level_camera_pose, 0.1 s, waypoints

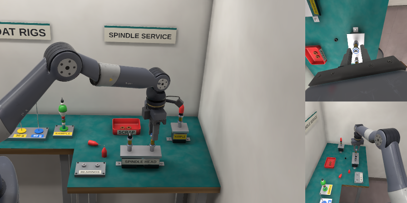R 47 783 1194, -1 100 0, 32 0 -95, 28. Base. Camera 921, 3 48 88, 100 -6 0
R512696549499600500532500405028 B500500500

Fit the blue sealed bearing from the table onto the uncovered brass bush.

R512694549499600500532500405028 B501500501
